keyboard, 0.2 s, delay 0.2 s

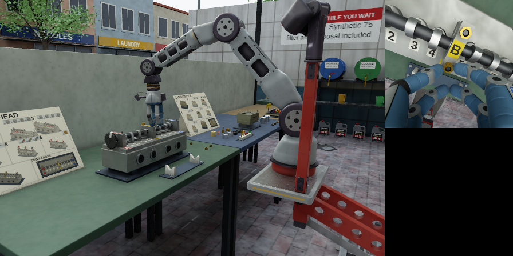R -161 244 1287, 8 100 -1, 13 0 99, 14, tips 17 -15 146, 18 15 146, -18 8 145, -18 -8 145. Base. Camera 441, 0 20 98, 100 -2 0

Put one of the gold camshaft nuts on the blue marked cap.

> r4 w2 z8 thumb 0 1 0 index 0 -2 0 ring 0 -1 0
